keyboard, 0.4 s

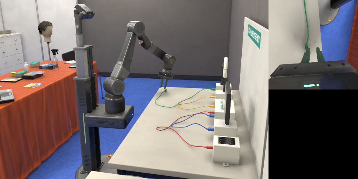R 209 628 2176, -22 97 8, -92 -23 32, 22. Base. Camera 1472, -1 28 96, 100 3 0

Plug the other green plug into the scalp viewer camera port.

> d1 f9 s1
